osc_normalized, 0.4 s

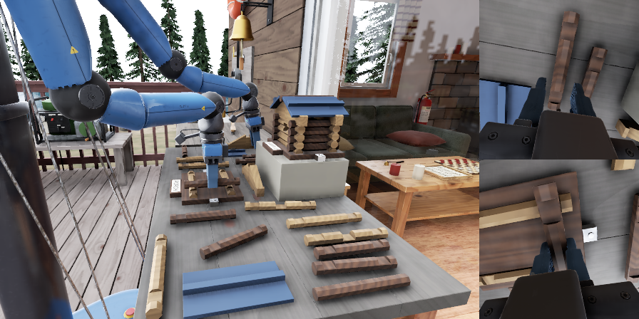R 393 18 52, 0 0 -100, -1 -100 0, 22. L 622 362 70, 17 0 -98, -1 -100 0, 37. Base. Camera 314 -715 362, 20 93 -31, 98 -21 2

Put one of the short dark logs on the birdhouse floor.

[-0.003, -0.005, -0.003, 0.000, 0.000, 0.000, 0.99, 0.002, 0.001, -0.101, 0.000, 0.000, 0.000, 0.21, 0.000, 0.000, 0.000]
